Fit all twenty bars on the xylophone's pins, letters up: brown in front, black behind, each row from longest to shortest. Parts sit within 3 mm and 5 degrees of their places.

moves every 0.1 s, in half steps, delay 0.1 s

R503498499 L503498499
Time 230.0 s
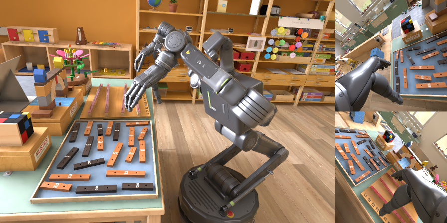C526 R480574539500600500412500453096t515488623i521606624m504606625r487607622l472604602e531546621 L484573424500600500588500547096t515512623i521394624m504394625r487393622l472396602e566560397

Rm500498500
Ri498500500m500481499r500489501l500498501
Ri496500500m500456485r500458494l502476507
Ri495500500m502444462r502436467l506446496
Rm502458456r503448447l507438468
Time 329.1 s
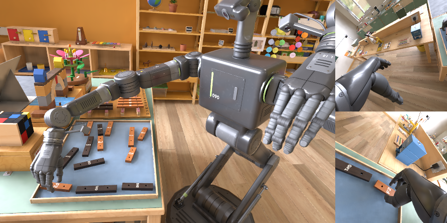C526 R414637389500600501493501400017t515524624i515569625m506543574r490541566l479539560e463574470 L555542336500600500577500564096t515512623i521394624m504394625r487393622l472396602e625551338

R501502503497500501500
hold
hold
Rt500502500i500498500
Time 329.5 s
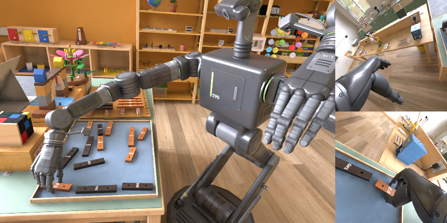C526 R414637388500600499493499400016t515525624i515569625m506543574r490541566l479539560e463574470 L555542336500600500577500564096t515512623i521394624m504394625r487393622l472396602e625551338

Rt500504500i500496500
hold
Rt500504500i500495500
Rt500504500i500495500
Ri500494500
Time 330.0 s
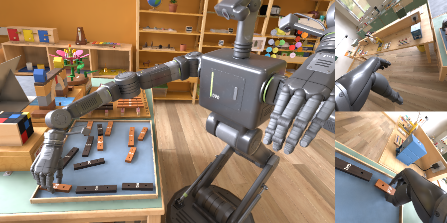C526 R414637388500600499493499400011t516529624i515566626m506543574r490541566l479539560e463574470 L555542336500600500577500564096t515512623i521394624m504394625r487393622l472396602e625551338

Rt500501500i500497499
Rt500504499i501494498m500500498r500500498l500500498
R500500504m500500497r500500497l500500497
R500488504t500506499i501493499
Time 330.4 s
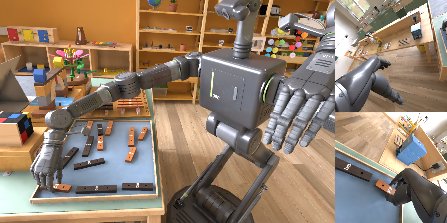C526 R414637388500600499493499400010t516529624i515565625m506543573r490541564l479539558e463574470 L555542336500600500577500564096t515512623i521394624m504394625r487393622l472396602e625551338

R500472504m500500497r500500497l501500497
R499444511500506500500m500500497r500500497
R499422521500512500500m500500497l500501498e470450554
R498412541500524500500
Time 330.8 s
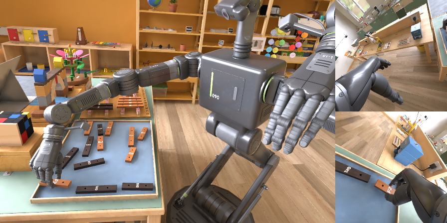C526 R414628390500600500489500401010t515529625i515564626m507544569r490540561l479539555e459569477 L555542335500600500577500564096t515512623i521394624m504394625r487393622l472396602e625551338

R498420559500534500500
R498442568500542500500
R500462569500544500500m500501499r500501499
R499480571501544498500
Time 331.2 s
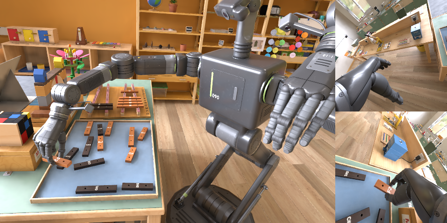C526 R413616402499600500464500407010t515529625i515564626m507544568r490541560l478540555e454557495 L555542336500600500577500564096t515512623i521394624m504394625r487393622l472396602e625552338

R498488570499542497500
R499494571501542498500
R498496572500542500500
R500498573500542500500e504482555
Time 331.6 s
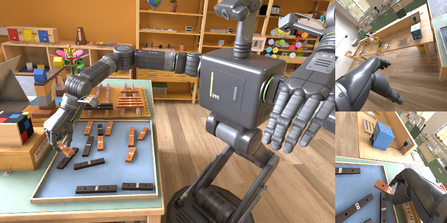C526 R413615416500600500439500421010t515529625i515564626m507544567r490541560l478540555e454553509 L555542336500600500577500564096t515512623i521394624m504394625r487393622l472396602e625552338

R499498577500544500500
R499496577500542500500
R499498577500542500500
R500498580501542498500
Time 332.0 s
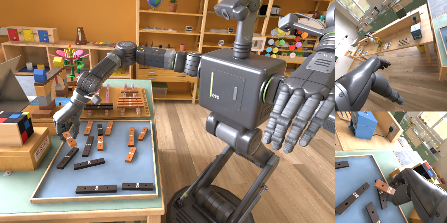C526 R413615432499600500419499442010t515529625i515564626m507544567r490541560l478540555e455551521 L555542336500600500577500564096t515512623i521394624m504394625r487393622l472396602e625552338

R500498582501544498500
R501498585500544500500
R502498583500542500500
R503498586502542501500e517498548
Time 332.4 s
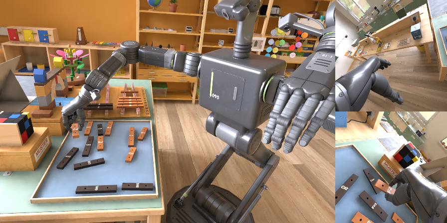C526 R413615448500600499405499469010t515529625i515564626m507544567r490541560l478540555e458552531 L555542336500600500577500564096t515512623i521394624m504394625r487393622l472396602e625552338

R502498588503542499500e519494544
R503498590503542499500
R504496593500542500500
R507500596500542500500
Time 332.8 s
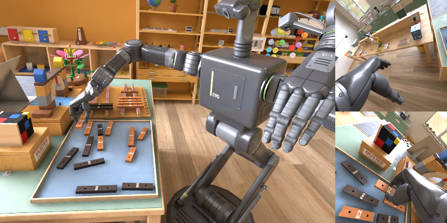C526 R413615466500600500400500498010t515529625i515564626m507544567r490541560l478540555e463552541 L555542336500600500577500564096t515512623i521394624m504394625r487393622l472396602e625551338

R505498596500542500500
R506498598501542498500
R508498604503542499500
R509496606502542501500
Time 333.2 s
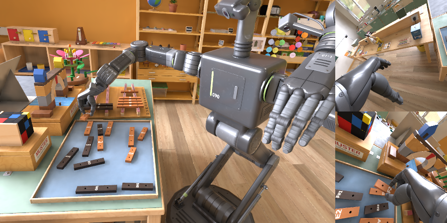C526 R414615486500600500404500527010t515529625i515564626m507544567r490541560l478540555e469554551 L555542336500600500577500564096t515512623i521394624m504394625r487393622l472396602e625551338

R512498610500542500500
R512498614500542500500
R514498618501542498500
R515498621503540499500t501506498i500495498e555516553
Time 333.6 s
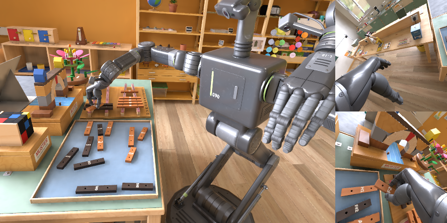C526 R416615508500600500416500554010t515529625i515564626m507544567r490541560l478540555e478556563 L555542336500600500577500564096t515512623i521394624m504394625r487393622l472396602e625551338

R516498619502538501500e557518547
R518498620502538501500e562520547
R519496618500536500500e561516545
R520498620500534500500e562518541
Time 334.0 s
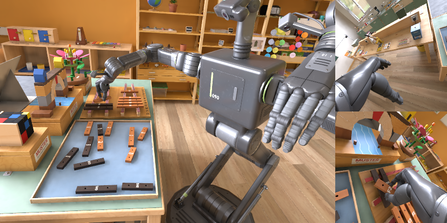C526 R420615532500600500432500573010t516529624i515564625m507544567r490541560l478540555e490559572 L555542336500600500577500564096t515512623i521394624m504394625r487393622l472396602e624552338

R522498621500532500500e562516537
R523498620502530501500e560516531
R524498620503530499500e560516529
R525498619501528498500
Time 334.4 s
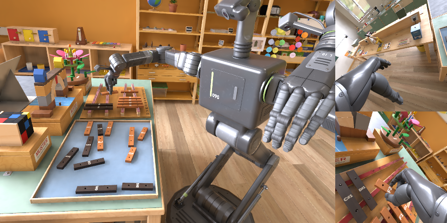C526 R424615557500600500450500586010t516529624i515564625m507544567r490541560l478540555e503563579 L555542336500600500577500564096t515512623i521394624m504394625r487393622l472396602e625551338

R526498617500524500500
R526498617502522501500
R527496619502522501500
R528496618502520501500e541506511
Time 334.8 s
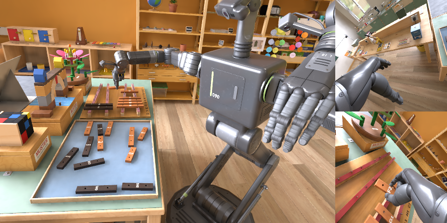C526 R429615581500600500464500593010t516529624i515564625m507544567r490541560l478540555e513564582 L555542336500600500577500564096t515512623i521394624m504394625r487393622l472396602e625551338

R529496616500518500500e540512508
R528498618500518500500
R528498618502516501500
R528502613502514501500
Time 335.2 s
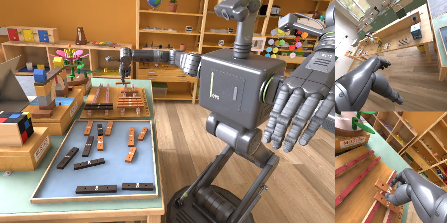C526 R435615605500600499476501597010t516529624i515564625m507544567r490541560l478540555e520565584 L555542336500600500577500564096t515512623i521394624m504394625r487393622l472396602e624552338

R530508610502512501500
R526520594
R517530566502506501500
R510530536
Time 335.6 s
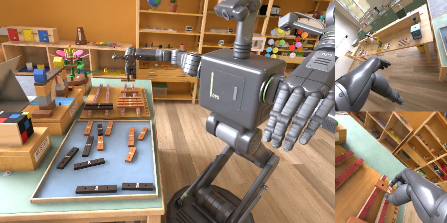C526 R440619624500600500482500598010t516529624i515564625m507544567r490541560l478540555e522566584 L555542337500600500577500564096t515512623i521394624m504394625r487393622l472396602e624552338

R502524514
hold
R499502497
hold
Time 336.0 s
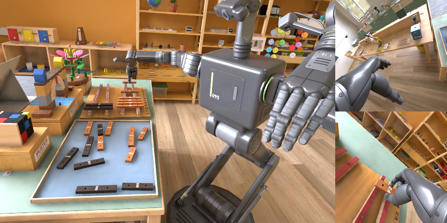C526 R440623626500600500483500599010t516529624i515564625m507544567r490541560l478540555e522566584 L555542336500600500577500564096t515512623i521394624m504394625r487393622l472396602e624552338

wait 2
R500498496
R499496493
R499496493
R498496495
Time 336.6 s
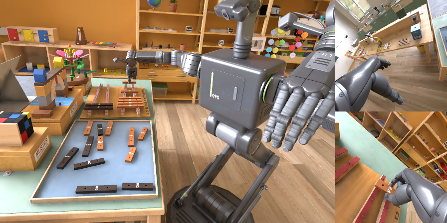C526 R440623625500600500483500599010t516529624i515564625m507544567r490541560l478540555e522566584 L555542336500600500577500564096t515512623i521394624m504394625r487393622l472396602e624552338

hold
hold
R500500496500498500500
R499500493
R498502495500498500500
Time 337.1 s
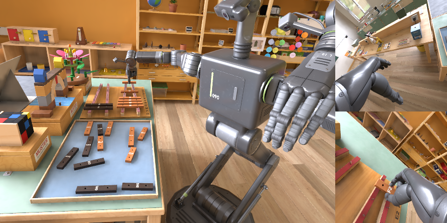C526 R440623625500600500482500598010t516529624i515564625m507544567r490541560l478540555e522567584 L555542336500600500577500564096t515512623i521394624m504394625r487393622l472396602e624552338

R499502497
R501504498
R501506498e503508499
R499510497e501512498
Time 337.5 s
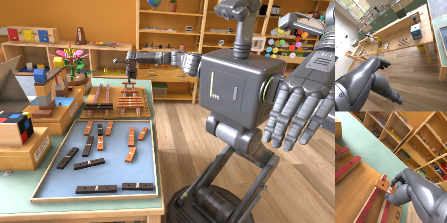C526 R440625625500600500482500598010t516529624i515564625m507544567r490541560l478540555e522567584 L555542336500600500577500564096t515512623i521394624m504394625r487393622l472396602e624552338

R499512497
R499508497
hold
hold
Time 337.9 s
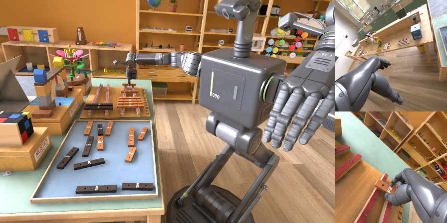C526 R440627625500600500482500598010t516529624i515564625m507544567r490541560l478540555e522568584 L555542336500600500577500564096t515512623i521394624m504394625r487393622l472396602e625551338

hold
R501506498t500503500i501497500
R501512498t501500500i500499500
R501510498t500499500i500501500
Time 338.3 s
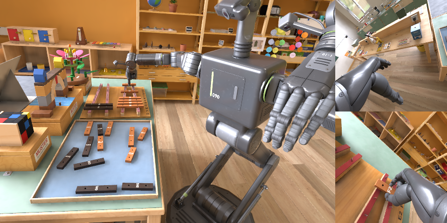C526 R440628625500600500482500598011t516529625i515565626m507544567r490541560l478540555e522569584 L555542336500600500577500564096t515512623i521394624m504394625r487393622l472396602e625551338

R499502497t500498500i500502500
Rt500498500i500503500
R500496496t500498500
R500486496i500502500m500500502r500500502l500500502
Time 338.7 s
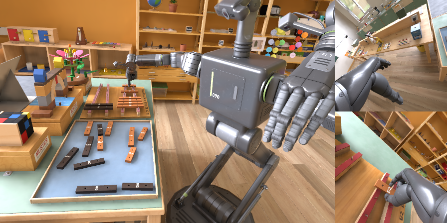C526 R440629625500600500482500598014t516526624i515568626m507544567r490541560l478540555e522569583 L555542336500600500577500564096t515512623i521394624m504394625r487393622l472396602e625551338

R500472496m500499504r500499503l500499502
R497452483500494500500m500499505r500498503l501499503
R493438463500488500500r500499503
R487440434500480500500t500499500
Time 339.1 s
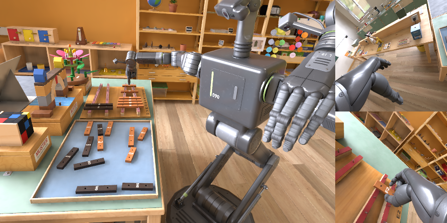C526 R439621622500600500478500598015t516526624i515569626m507543572r490540563l479539558e523567584 L555542337500600500577500564096t515512623i521394624m504394625r487393622l472396602e625551338

R480454408501472498500m499500502r500500502l500500502
R477476391501466498500r500500502
R475490386500464500500e504504500
R477498387500466500500e498506499
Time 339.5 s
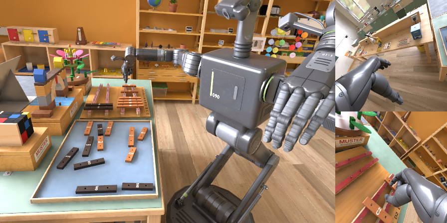C526 R435615602500600501458499591016t516525624i515569626m506543574r490540566l479539559e525565585 L555542336500600500577500564096t515512623i521394624m504394625r487393622l472396602e625551338

R475498386500466500500e492506498
R476498384498464499500
R476500384498462499500
R476498384498464499500
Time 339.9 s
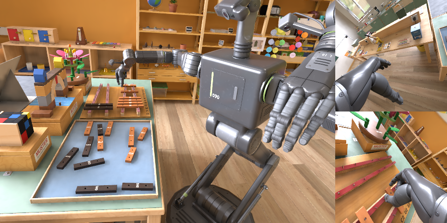C526 R430615579500600500437500577016t516525624i515569626m506543574r490540566l479539560e522565584 L555542336500600500577500564096t515512623i521394624m504394625r487393622l472396602e625552338

R475498386500464500500
R475498386500464500500e460498492
R475500386500464500500e456498490
R476498384498464499500e451494487
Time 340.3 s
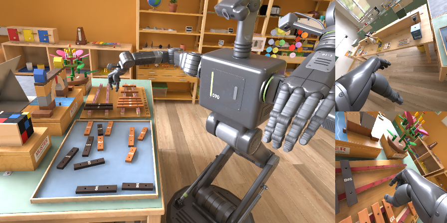C526 R426615557500600501420499560016t516525624i515569626m506543574r490540566l479539560e514564582 L555542336500600500577500564096t515512623i521394624m504394625r487393622l472396602e625551338

R477500387498464499500e446492483
R475498386498464499500e440492478
R476500384500466500500
R476496384500464500500
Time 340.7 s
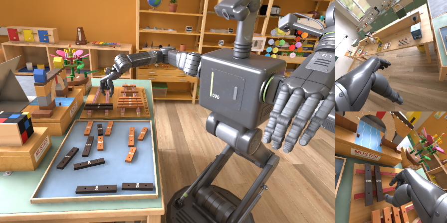C526 R421615534500600500408500538016t516525624i515569626m506543574r490540566l479539560e502562578 L555542336500600500577500564096t515512623i521394624m504394625r487393622l472396602e624552338

R478498385500464500500
R477498387500464500500
R477500387497466501500
R477504387497464501500
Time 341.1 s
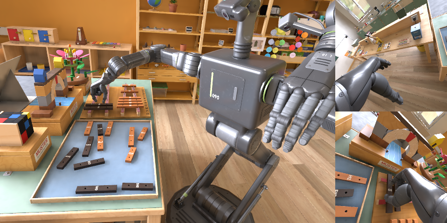C526 R416615511500600500401500514016t516525624i515569626m506543574r490540566l479539560e488559571 L555542336500600500577500564096t515512623i521394624m504394625r487393622l472396602e624552338

R478512389500466500500
R480530395500466500500
R482550407500470500500
R488560437499480502500e455494454
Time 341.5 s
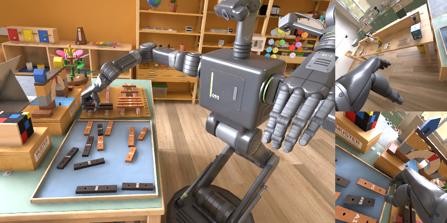C526 R412621490500600501400500491016t516525624i515569626m506543574r490540566l479539560e476557560 L555542336500600500577500564096t515512623i521394624m504394625r487393622l472396602e624552338

R492560461499488502500
R497544483
R502530496
R502512501
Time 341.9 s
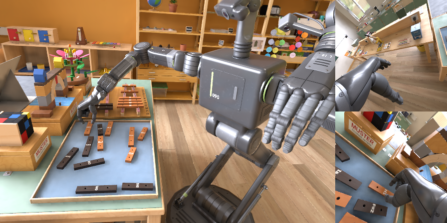C526 R411631485500600500401500486016t516525624i515569626m506543574r490540566l479539560e471557555 L555542336500600500577500564096t515512623i521394624m504394625r487393622l472396602e625551338

R501502503500500500500
hold
hold
hold
hold
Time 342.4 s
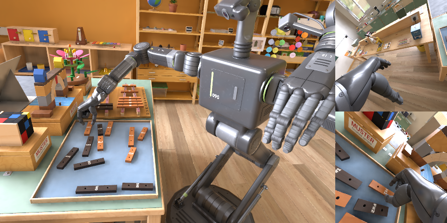C526 R411631485500600500401500486016t516525624i515569626m506543574r490540566l479539560e471557555 L555542336500600500577500564096t515512623i521394624m504394625r487393622l472396602e625551338

hold
R502498501
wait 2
R501512503
R503526504
R502530501
R503522499
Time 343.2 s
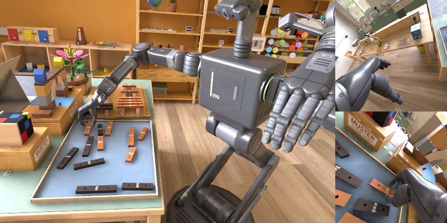C526 R411636486500600501401500486016t516525624i515569626m506543574r490540566l479539560e471557554 L555542336500600500577500564096t515512623i521394624m504394625r487393622l472396602e625551338

R501512498
hold
hold
Rt499500500
hold
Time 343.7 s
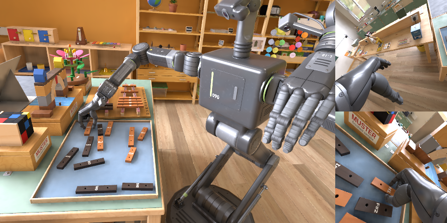C526 R411637486500600500401500486016t515525624i515569626m506543574r490540566l479539560e470558553 L555542336500600500577500564096t515512623i521394624m504394625r487393622l472396602e625551338

Rt500505500i500494500
Rt500505500
Rt500505500i500493500
Rt500502500i500497499
Rt500504499i500493498m500500499r500500499l500500499
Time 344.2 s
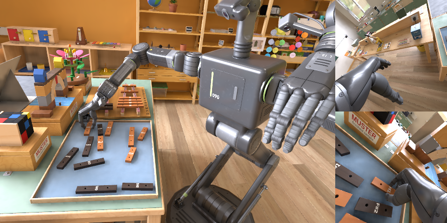C526 R411637485500600500401500486010t515528625i515565626m506543574r490540566l479539560e470558553 L555542336500600500577500564096t515512623i521394624m504394625r487393622l472396602e625551338

Rt501505499i501493498m500500497r500500497l500500498
R502492501t501506498i501493498l501500497
R502482501m500500497r500500497
R500460504500498500500t500506499m500500497r500501497l501501498
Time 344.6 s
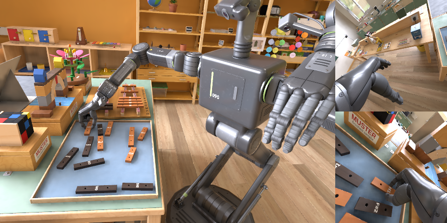C526 R411636486500600501401500486010t515528624i515563625m506543571r490540563l479539557e471558554 L555542336500600500577500564096t515512623i521394624m504394625r487393622l472396602e625551338

R500436509498494499500t500506499l500501498
R501418525498486499500
R502414547500476500500m500500498r500501498l500501499
R503424568500468500500
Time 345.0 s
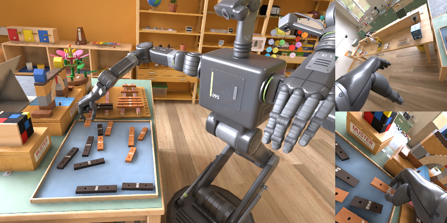C526 R411622490500600500403500477010t515528625i516563625m506543569r490541561l479540555e477557561 L555542336500600500577500564096t515512623i521394624m504394625r487393622l472396602e625551338

R504446580500464500500
R505470582500460500500
R508488586500458500500e561518545
R509496582500460500500e555518538
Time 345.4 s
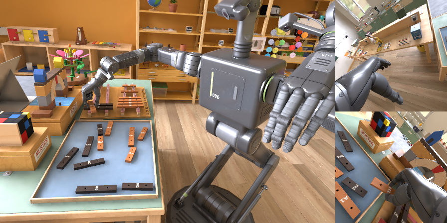C526 R412615507500600500412500453010t515528625i516563625m506543567r490541560l479541555e490559572 L555542336500600500577500564096t515512623i521394624m504394625r487393622l472396602e625552338

R513500584500460500500e550518530
R516496583500460500500e544516523
R519498585500458500500e540518519
R524498585500458500500e535518515
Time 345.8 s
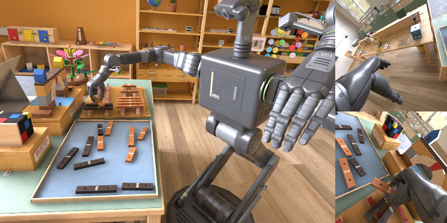C526 R415615524500600500428500431010t515528625i516563625m506543567r490541560l479541555e499562577 L555542336500600500577500564096t515512623i521394624m504394625r487393622l472396602e624552338

R526498584500460500500e530516512
R532498586500460500500e526516510
R534498587502458501500e519514507
R537498589502458501500e515514505
